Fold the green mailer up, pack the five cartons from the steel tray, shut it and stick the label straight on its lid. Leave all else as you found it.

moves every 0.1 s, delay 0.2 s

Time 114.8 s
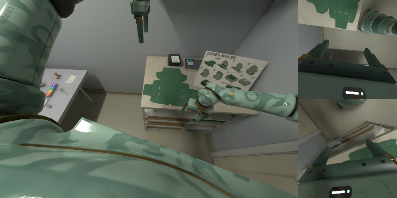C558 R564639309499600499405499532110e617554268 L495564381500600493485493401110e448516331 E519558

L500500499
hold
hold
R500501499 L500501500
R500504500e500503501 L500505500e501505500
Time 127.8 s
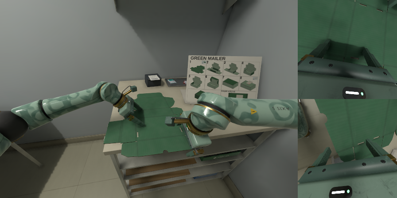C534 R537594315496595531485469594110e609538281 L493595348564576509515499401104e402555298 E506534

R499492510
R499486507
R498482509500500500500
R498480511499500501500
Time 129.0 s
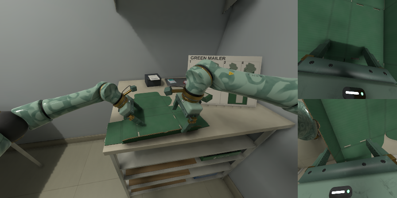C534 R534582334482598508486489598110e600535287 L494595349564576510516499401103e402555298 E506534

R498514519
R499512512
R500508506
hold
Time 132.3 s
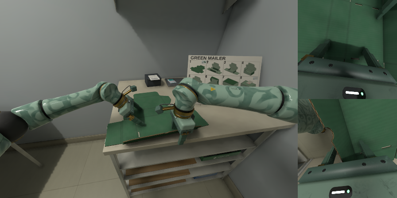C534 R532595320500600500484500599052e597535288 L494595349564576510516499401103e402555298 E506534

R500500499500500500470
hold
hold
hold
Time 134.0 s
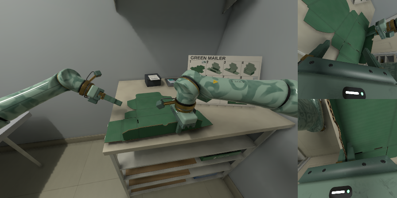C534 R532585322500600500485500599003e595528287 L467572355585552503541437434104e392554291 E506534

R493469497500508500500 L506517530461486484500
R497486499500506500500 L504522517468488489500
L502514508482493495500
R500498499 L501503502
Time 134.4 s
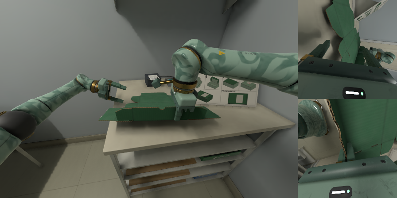C534 R528569321500600500500500600003e592520286 L469578372596527498527404495104e410559301 E506534

L501500499
hold
L505500500
L519500499
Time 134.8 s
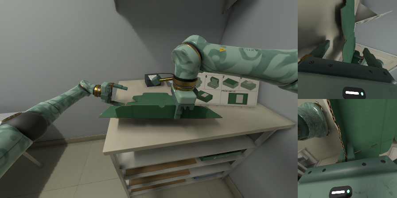C534 R528569321500600501500499600003e592520286 L469579373597526498526403500104e411560301 E506534

L534501499
L545501499
L547500499
L540499499
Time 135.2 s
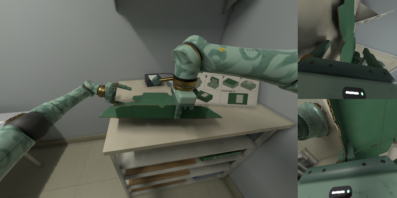C534 R528569321500600501500499600003e592520286 L482580372596526498526404500104e415562302 E506534

R500503499 L527498499503500500500
R499512499 L512498498510502500500
R500525499e502518505 L503497497516505501500
R500538499e504527506 L499496495519506502500
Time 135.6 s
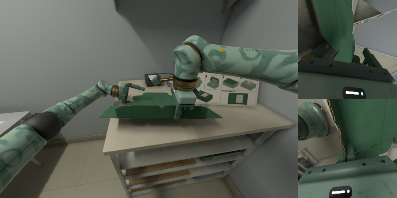C534 R528571321500600501500499600003e592521287 L494580372596527498526404493104e419563304 E506534

R500543500 L499495494519505502500
R500541499 L498495493519505502500
R500533499 L498496491521506502500e487497496
R501523499 L499499487526509502500
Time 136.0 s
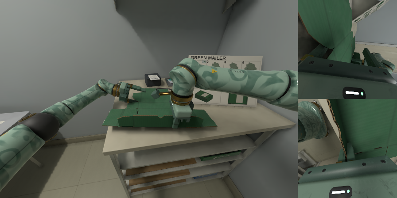C534 R528586321500600501500499600002e593532289 L494578370596530499528409468104e416562303 E506534

R500513498 L499501484531511502500
L498502482533511502500
L497504481533512502500
R500502499 L496509480535514502500
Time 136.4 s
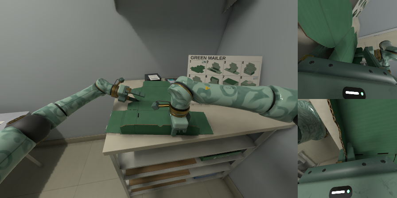C534 R528595321500600501501499600002e594536289 L494578365594533499523431431104e409563300 E506534

L495513482537515502500
L495514485538515502500
L496511490532513501500
L498506494517507501500
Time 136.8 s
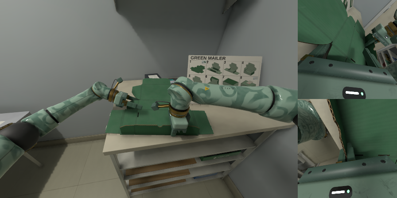C534 R528595321500600501501499600002e594536290 L492583357593537499508478403104e403567295 E506534

L500501498
L501500499500501500500
hold
hold
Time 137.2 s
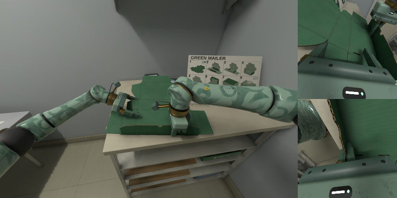C534 R528595321500600501500499600002e594536290 L491585355592538500499501400104e402568294 E506534

L501500499500500500460
L501502499500500500460
L501502498499501499460
L506503494498503499460
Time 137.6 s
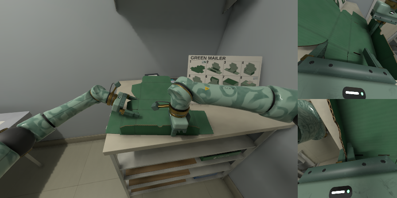C534 R528595320500600500499500600002e594536289 L490585356592538501500501400088e401568294 E506534

L508503493499502500460
L509504491499503501463
L503501497
hold
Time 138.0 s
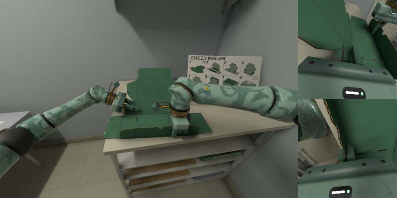C534 R528595320500600499498501600003e594536290 L490586356593537500500501400013e402569294 E506534

hold
R501502499499500500540
R501502500499500500540
R500501500499500500540
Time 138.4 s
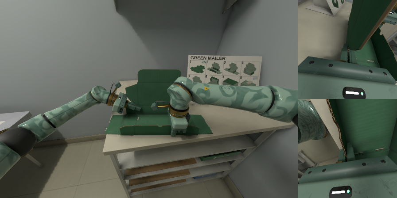C534 R528595321500600500500500600026e593536290 L491586355593538499498500400002e402569294 E506534

R500499500500500500529
R500499499
hold
R503498499 L500501500500500500500
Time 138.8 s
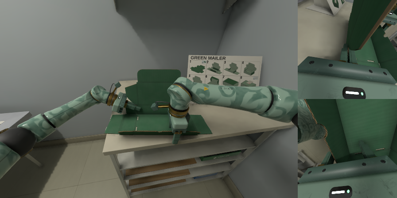C534 R528595321500600500500500600070e593536290 L491586355593538499499500400002e402569294 E506534

R522490497503500503500
R542484496506499506500
R551488502511497505500 L500502499
R546496512516495502500 L500503499
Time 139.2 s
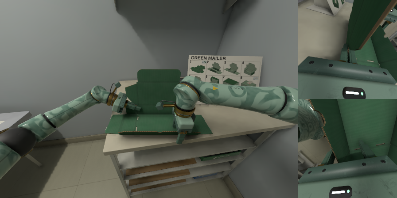C534 R540591320495600507499493600070e604535284 L491586355593538499499500400002e402569294 E506534

R525498524517487498500 L500503500
R501496532515478495500
R481497532510465490500
R469499526506456487500
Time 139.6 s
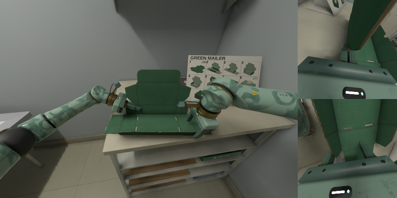C534 R548590329493596527480473594071e613536277 L491586355593537499499500400002e402569294 E506534

R460501514505453486500
R456502502504455486500
R459501490503463489500
R467501483502474493500
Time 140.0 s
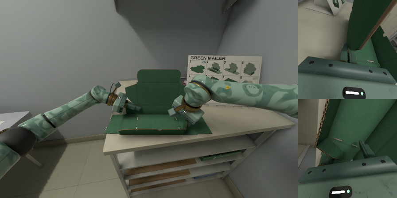C534 R533590336493595529422477558071e600531286 L491586355593538499499500400002e402569294 E506534

R483499490502491501500
R501496501501507510500
R523492513497523522500
R540488519493534532500
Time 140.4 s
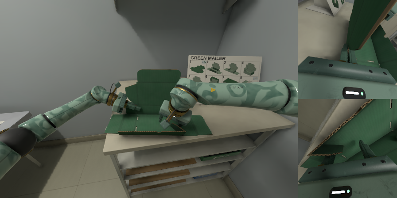C534 R526589333485594531416472546070e598531287 L491586355593537498498500400002e402569294 E506534

R549489516485537535500
R550493508478534535500
R547498503471527533500
R545500501467519531500
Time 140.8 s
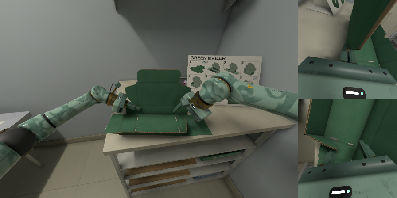C534 R543585338458587525463459583070e617543274 L491586355593537499498500400002e402569294 E506534

R535500506468514530500
R522500515472511527500
R503500528483507518500
R486501533494502508500
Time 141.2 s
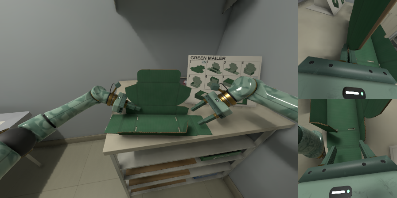C534 R559585342426567501497495600070e619551272 L491586355593537499498500400002e402569294 E506534

R476502509500500502500
R475503480501500500500
R481503468501500502500
R484504471500500505500
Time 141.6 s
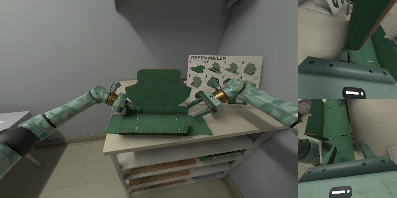C534 R551586344421561499499500600070e614554276 L491586355593537499498500400002e402569294 E506534

R478505481500500509500
R471507491500499513500
R464508498500499513500
R462508501500500510500
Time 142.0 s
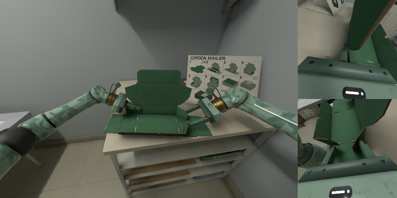C534 R543588337414551499499500600070e618561271 L491586355593538498498500400002e402569294 E506534

R471506505500500506500
R482503507500499503500
R494501507500499500500
R505499503500500497500
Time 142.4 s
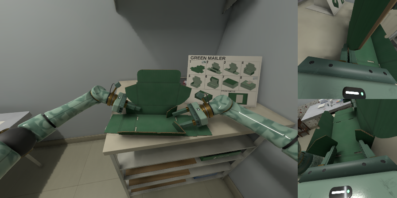C534 R531590339409541499499500600070e612567274 L491586355593537499498500400002e402569294 E506534

R528494496501500492500
R550488489501500488500
R557484484500500488500
R554483480499500491500
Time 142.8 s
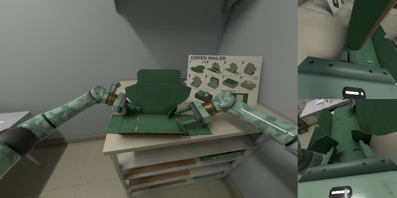C534 R545587337415552500499499600070e617562271 L491586355593537499498500400002e402569294 E506534

R551485476500500493500
R552489474500500494500
R554498476499499500500
R552508480499499506500
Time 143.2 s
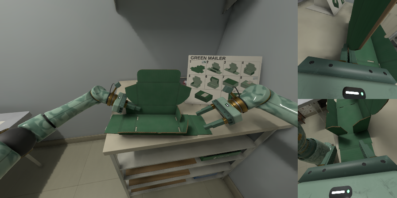C534 R564582328420560500500499600070e628554259 L491586355593537499498500400002e402569294 E506534

R536516486500500509500 L498502500500500495500
R517520492500500508500 L496501500500500490500
R505514497 L495501500500500487500
R499505499 L495503500500499487500
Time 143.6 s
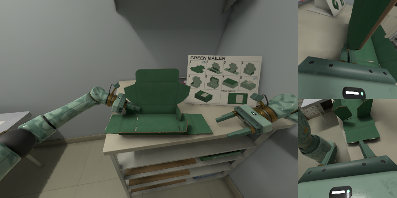C534 R580587322414551500499499600070e632556250 L490585355595531499498501400002e402571293 E506534

R485501498499500502500 L496505500500499491500
R472502497499500505500e500503500 L498507500499500495500
R462501497500500506500 L498508500
R458499497501500506500
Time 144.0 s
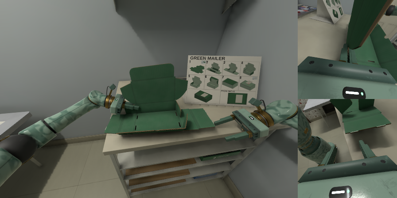C534 R574589321412547499499500600070e632558250 L489584355598522499499501400003e402574292 E506534

R460498497500500507500
R466497498500500506500 L498508500
R476499499500500502500 L500509500499499504500
R485499499500500497500 L502510500499499509500
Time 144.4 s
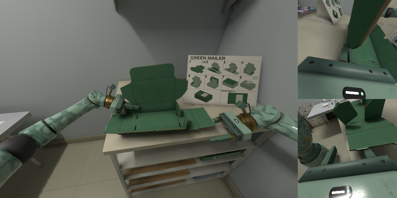C534 R557588320408539499499500600070e631561252 L489584355598522499498501400002e402574292 E506534

R487498497500500490500 L503508500500500511500
R485496496501501484500 L503506500501500511500
R479496495502510478500 L502504500502499508500
R474497495504519475500
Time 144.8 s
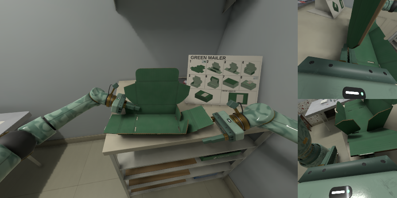C534 R551588318416555502502499600070e631558253 L490585355594534498498500400003e402570294 E506534

R474493496501526476500
R476492497495530478500
R480493499494528483500
R489497500496517490500
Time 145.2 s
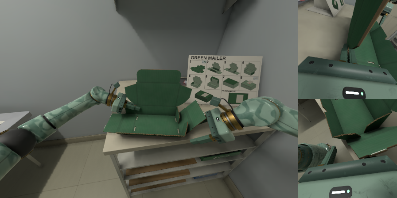C534 R542586317442578525534495594070e630549258 L490585355594535498498500400002e402570294 E506534

R497499500498507495500
hold
hold
R500500511501500500500
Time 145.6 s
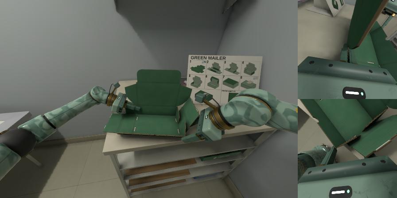C534 R539585317455584531548494587071e626545263 L491585355594535498498500400002e402570294 E506534

R500499522502500500500
R499498526502500499500 L501503500
R499496525504500498500
R499491516516497491500
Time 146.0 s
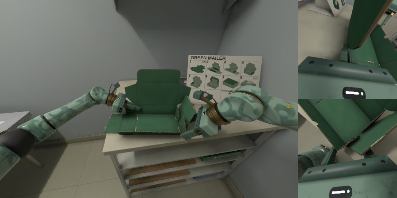C534 R539585325456584532548492587070e624545267 L490585355594535500500501400002e402570293 E506534

R498485507528493483500e498483502
R496481502529484480500e498480501
R494483502522476478500e495480504
R492492501512474471500e483473515
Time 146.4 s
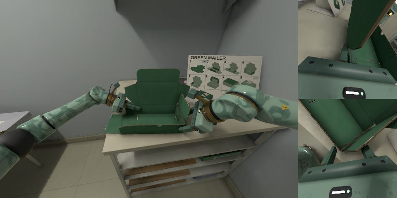C534 R538579328468578554527453584071e622539268 L490586355593536500500500400002e402570294 E506534

R490500500505475466500e471466523 L501503499500501502500
R492508501499475472500e474476519
R496514500494475482500
R499518499489478489500 L502502498
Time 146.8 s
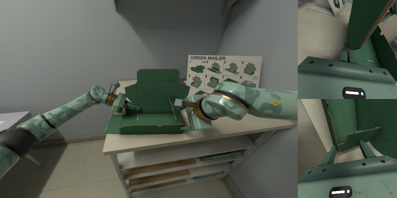C534 R535579329481584551479446581071e614528275 L491586356593537500500501400002e402569294 E506534

R500519499485481491500
R500516500481487490500
R501513500481490487500
R505512505490482485500
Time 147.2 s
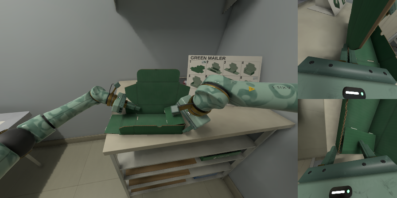C534 R535585328483595528450468580070e608527280 L490586356593537500500501400002e402569294 E506534

R510509511502471484500
R512505519514464483500
R510502526523461481500
R507500530530462479500
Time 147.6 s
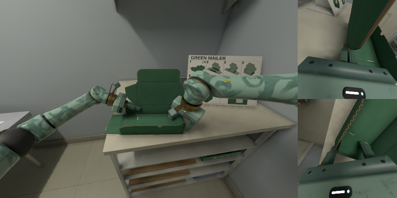C534 R538589333497597525417483554071e601523283 L491586355593537500500500400002e402569294 E506534

R504498529533466479500
R500497518526476485500
R499497507515487492500
R500499502506495497500
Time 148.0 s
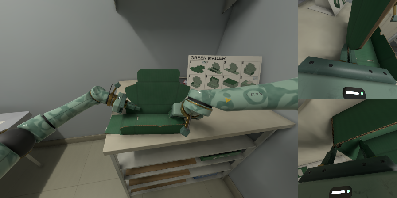C534 R539589344500578563400497503071e601520282 L491586356593537500500500400002e402569294 E506534

hold
hold
hold
R500500500500501500460
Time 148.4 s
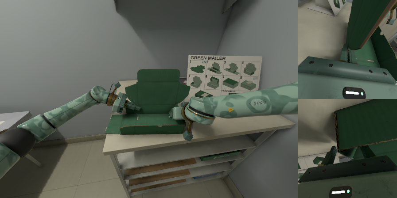C534 R539589345498574567400500498071e602520281 L491586356593537500500500400002e402569294 E506534

R500500500500501500460
R501499500500500499460
R503500500500500499478
R504501500
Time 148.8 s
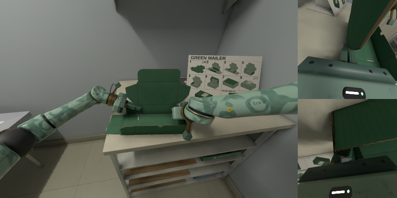C534 R539588345498574567400499497016e601520282 L492586355593537500500500400002e402569294 E506534

hold
R501504500
R502510500
R502516500500501499497
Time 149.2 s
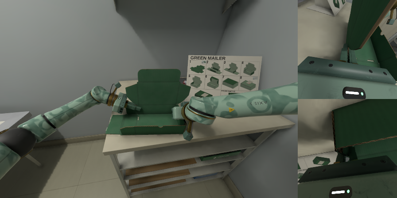C534 R539588345497574567400499497011e602520281 L491586355593537500500500400002e402569294 E506534

R502520500499501499506 L498502500
R501520500
hold
R501509501
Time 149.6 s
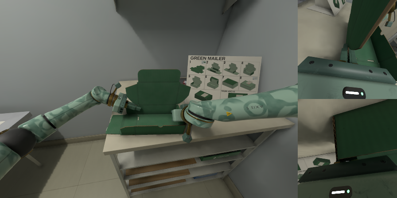C534 R539592345498574567400500497010e601522283 L491586356593537500500500400002e402570294 E506534

R501502502
R501499502
hold
hold
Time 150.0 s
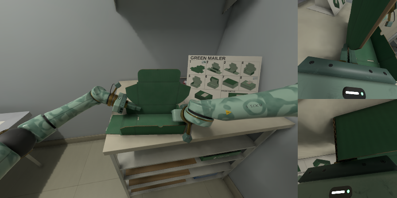C534 R539592344498575566400500498009e601522282 L491586355593537500500500400002e402569294 E506534

hold
R501499501502501500490 L498502500500501501540
L498502500500501501540
L499502499500501501540
L500499499501501500532
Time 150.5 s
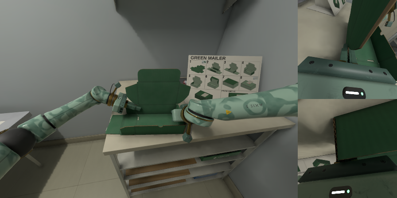C534 R539592344498575566400500498009e602522282 L491586355593538500500500400038e402569294 E506534

hold
L500500500500500500500
L498500499500500501500
L486499496500500506500
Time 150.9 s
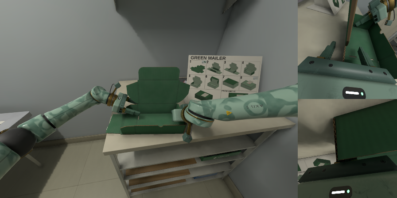C534 R539591344498574567400499498009e602522282 L491586355593538499499500400070e402569294 E506534

L472499493500499512500
L465498491500499515500
L467498492500499515500
L479499495
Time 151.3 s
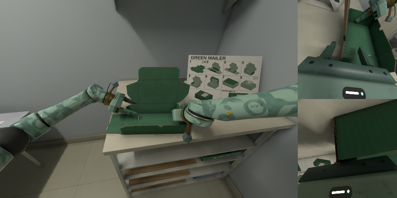C534 R539591345498574567400499498009e602522282 L481586353586551500500501400070e395563291 E506534

L493500498499500503500
hold
hold
L501500478500500502500
